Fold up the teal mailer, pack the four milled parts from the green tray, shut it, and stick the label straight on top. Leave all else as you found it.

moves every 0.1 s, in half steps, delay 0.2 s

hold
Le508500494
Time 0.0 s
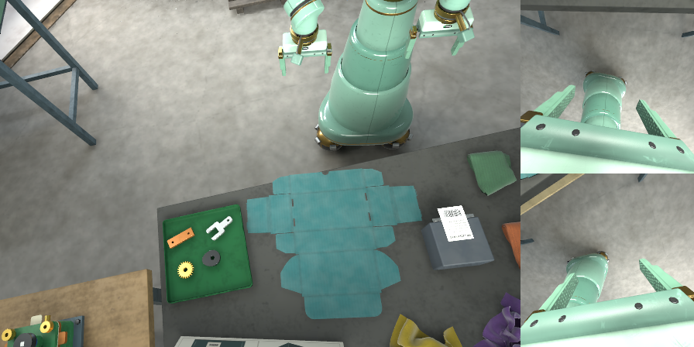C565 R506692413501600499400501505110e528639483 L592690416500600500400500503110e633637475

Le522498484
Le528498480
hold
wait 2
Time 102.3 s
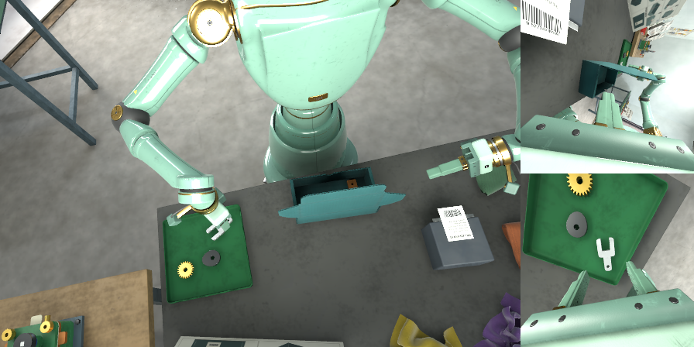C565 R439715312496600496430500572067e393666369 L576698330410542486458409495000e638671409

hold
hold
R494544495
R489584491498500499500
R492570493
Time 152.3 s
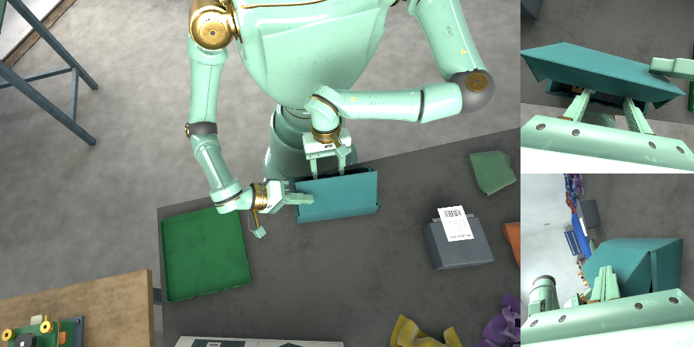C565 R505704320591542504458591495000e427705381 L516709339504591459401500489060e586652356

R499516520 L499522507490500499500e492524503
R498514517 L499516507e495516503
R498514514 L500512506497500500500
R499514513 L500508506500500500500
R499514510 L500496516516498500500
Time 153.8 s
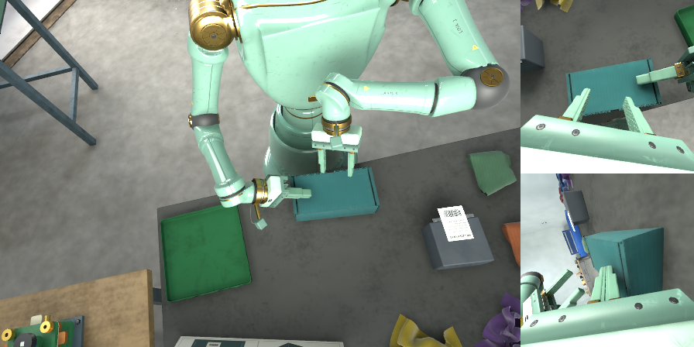C565 R504716327591542505458591496000e427709391 L523701336500585447409522534060e595651358

R483460498500498503500e482490484 L561490479450572475500e620482573
R491462495499498513500 L563492486450572475500e619472588
R502476491499498523500 L563496491450572475500e612468603
R508482491499496528500 L565498496452572476500e597466611
R508484491498496530500 L569500499454566476495e580470609
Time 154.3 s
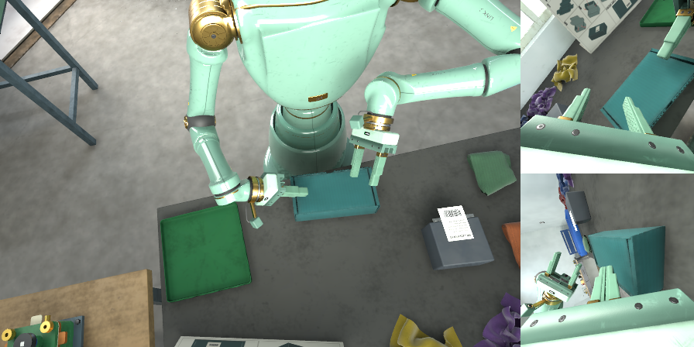C565 R502710327589546505454589495000e424707388 L538698328471555422455564562060e624649375

R506484490499498528500 L582502497475540483500
R506484490499498528500 L597502489495512493493
R508484491499496528500 L602498483504498498500
R507484492498496527500 L602498483505496497494
R502490494498498517500 L602498483505496497500
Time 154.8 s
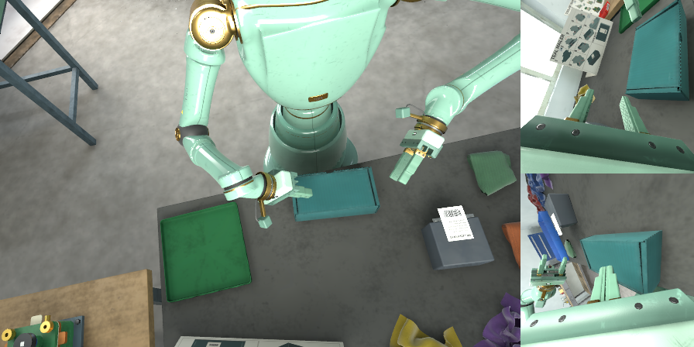C565 R504706324573568507432573493000e422698372 L560698327445540426494586551049e644642402

L601496485504494498494
L601496485504494498500
L599498483505494497494
L590498485505496497500
L576498486504496498500
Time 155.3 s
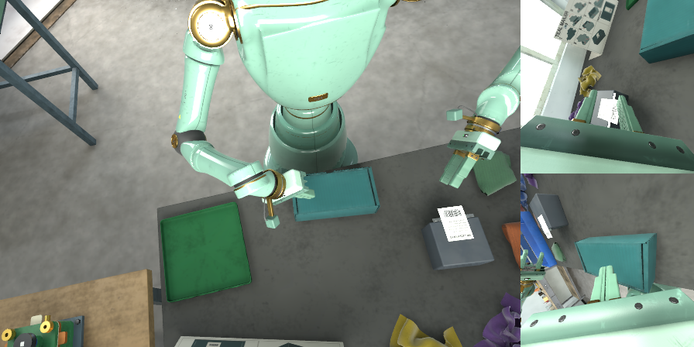C565 R505704323563577507423564491000e423693365 L588697322449544426494584554037e649639418

L553498491
L532498496501498498500
L514500499
hold
L500500500
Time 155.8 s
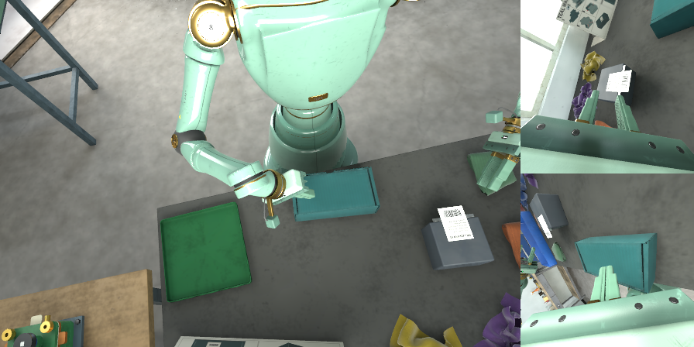C565 R505704323563577507423564491000e423693365 L607697319452548426494582557031e649638422

L500498500
L497500500
L490514502492504501500
L485530505486506501500
L485536508483506501500
L485534508483506501500
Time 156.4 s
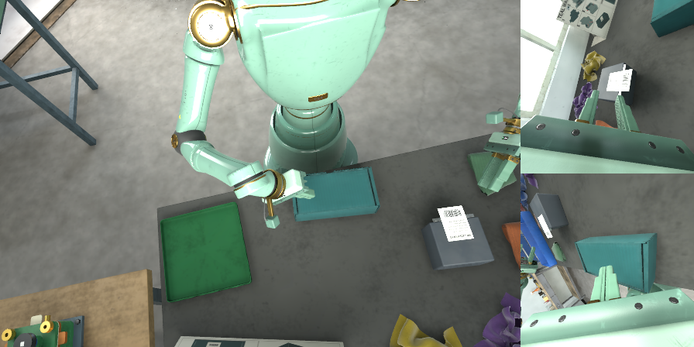C565 R505704323563577507423564491000e423693365 L606698319451546426495583555031e649640422

L480540501479508500497e491554498
L466552487469512502500e482576479
L461554474466512502500
L471536475480504501500
L479514479
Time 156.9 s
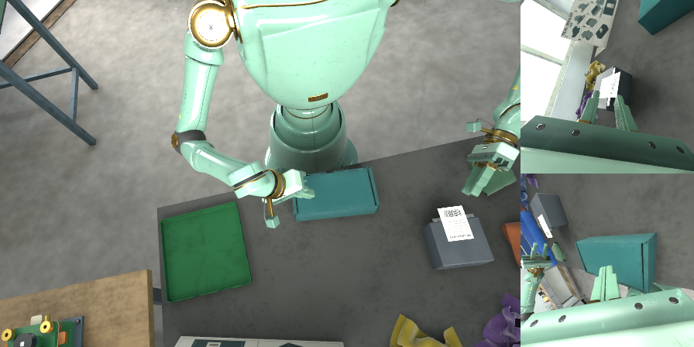C565 R505704323563577507423564491000e423693365 L600710319444530422497593538028e647656421

L483506480498500499500
L485504481498500499495
L492502488
L497500497500500500495
L500500503
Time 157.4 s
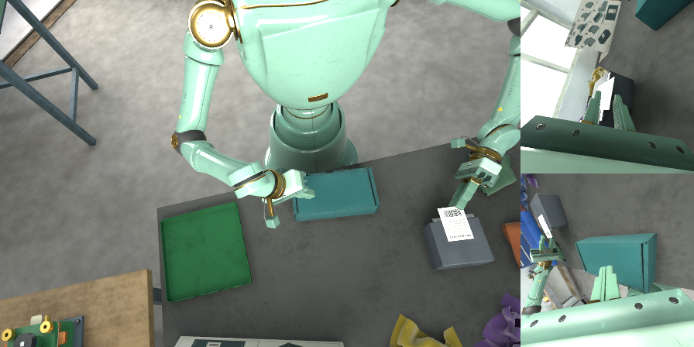C565 R505704323563577507423564491000e423693365 L594716312443522421497596529023e642666416

L500500503500500500495
hold
L500498500500500500496
hold
L500500500500500500497
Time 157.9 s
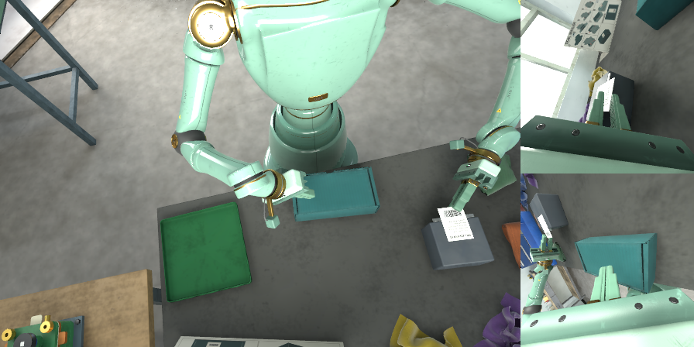C565 R505704323563577507423564491000e423693365 L594716312443522421497596529013e642666415

hold
hold
hold
L498488517
L492468533
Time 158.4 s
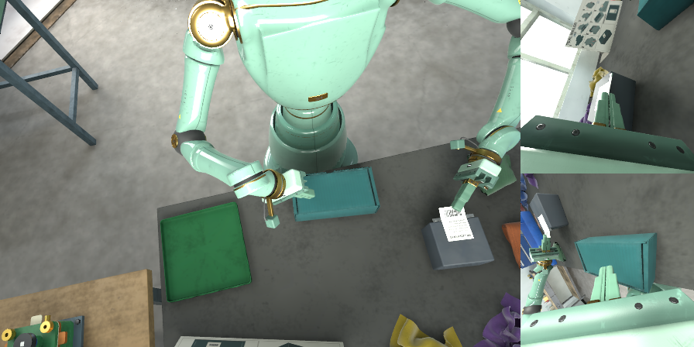C565 R505704323563577507423564491000e423693365 L594715312442521421497596528000e642666415

L465454549
L436450553498502499500
L414462547497502500500
L404476541497504500500
L401486538497504500500
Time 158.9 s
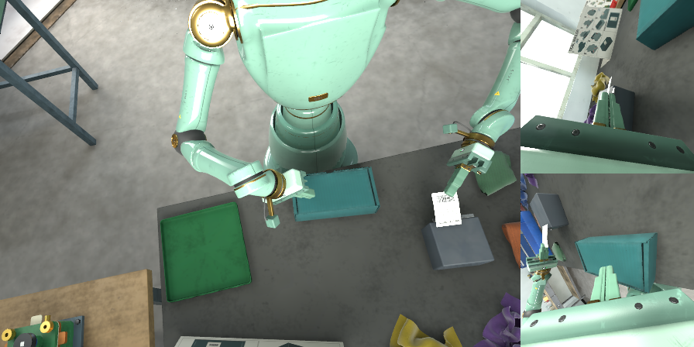C565 R505704323563577507423564491000e423693365 L586707321443522421498596528000e645663424

L398492535496502502500
L396498531496502502500
L397500527
L395504523497502500500e417588513
L395508523497502500500
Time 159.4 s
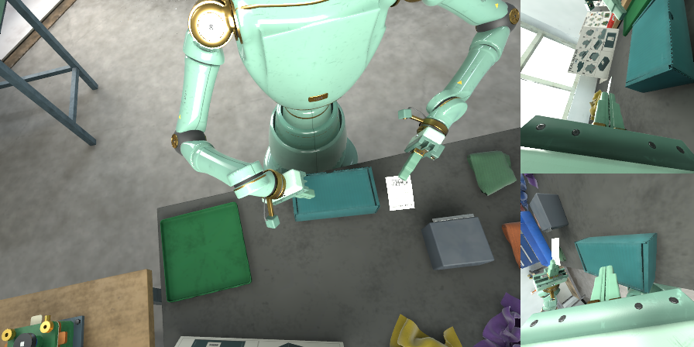C565 R505704323563577507423564491000e423693365 L559703331441520422498597526000e634685432

L395512520497502500500
L395516517497502500500
L396520516497502500500
L403522514497502500500
L442526508
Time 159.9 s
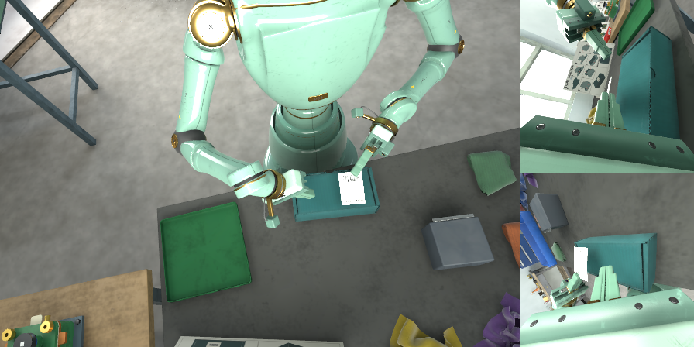C565 R505704323563577507423564491000e423693365 L530706336440518422499597524000e609706434

L482530503
L499520502
L502506501
hold
hold
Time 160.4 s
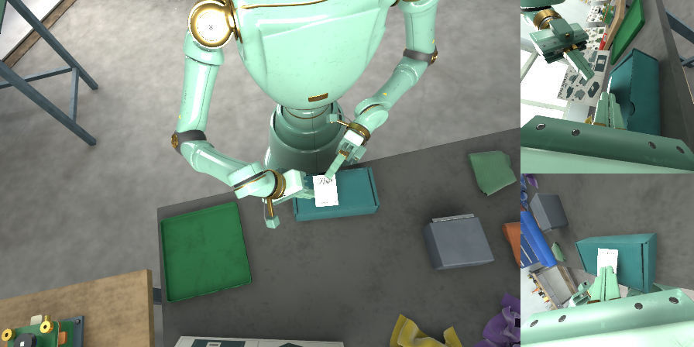C565 R505704323563577507423564491000e423693365 L517713338439517422499597522000e596711436

hold
hold
R523518501500504500500 L502500501
R545538500500508500500 L504500501500498500500
R554544499500508500500e551534518 L506502500
R548542500498508499500 L503502500500498500500
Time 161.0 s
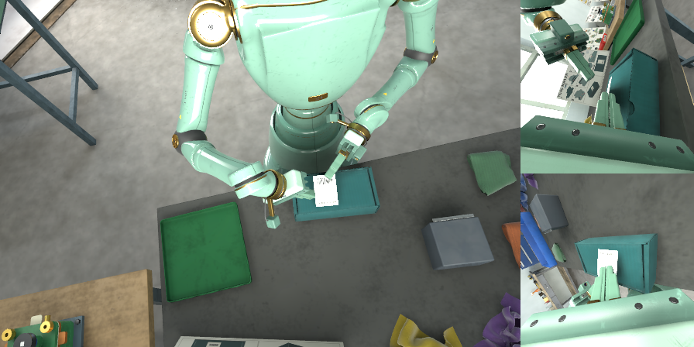C565 R507706323563577507423564492000e424694365 L517713338439517422499597522000e596711436

R528532501
R509522502
R502516501 L500500500
R500514500
R500512500
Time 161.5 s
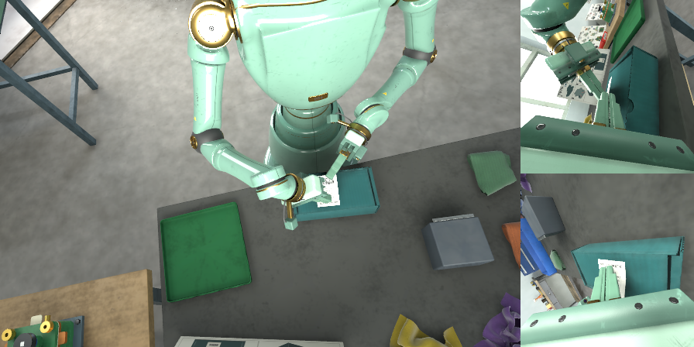C565 R516716323564577503423564496000e433701369 L518714338440517421499597522000e595711437

hold
R500510500
L500498503500500500513
L500492503
L500492500
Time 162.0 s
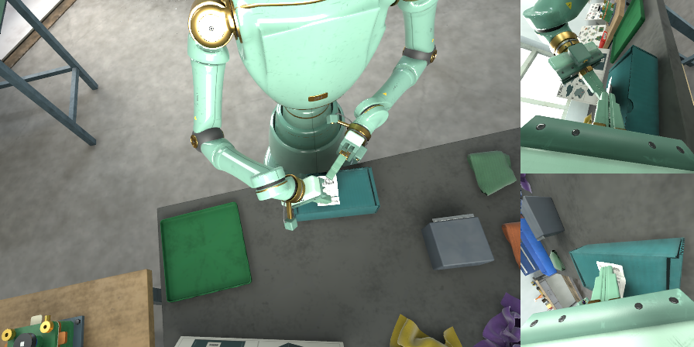C565 R516717323565576503424565496000e433701370 L518714338441517421499597523000e595711437

L501494498
R502510501 L502496501
L508496509
L514494517
L518492521
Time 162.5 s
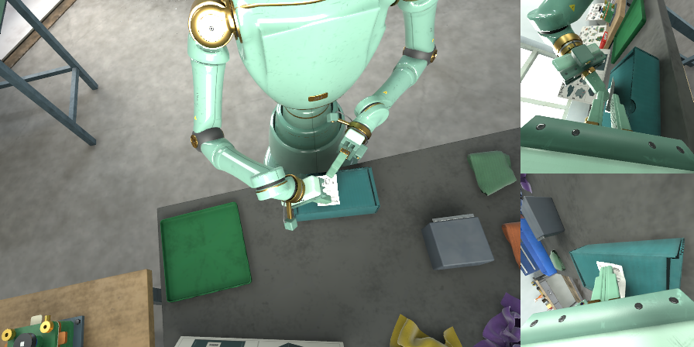C565 R516717323565576503424565496000e433701370 L518712338441517421499597523014e596711437

L523492520500502500509
L547486504502512491500e582468473
L571478485504524483516e639430422
R502500501 L582478470504532480500e657388393
R500492503 L581480462506532478509e637364394
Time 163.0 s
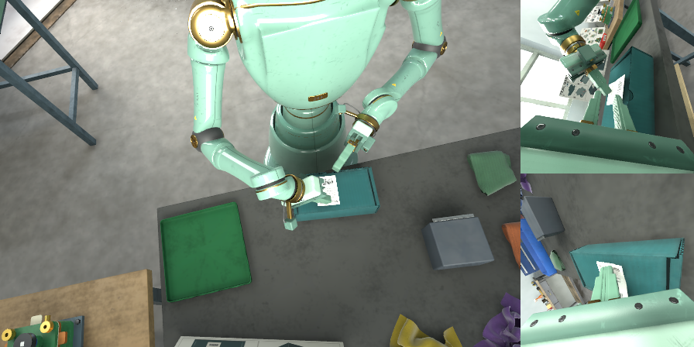C565 R516717323565576503424565496000e434701370 L525710342438520424502597523023e606707438

R498490517 L570484463504524480500e598374415
R498492533 L557486468503520484500e564392436
R497496540 L549488471503518487510e544402446
R499502528 L549490468503518487500e528420458
R499510513 L547490467503518487500e513456476
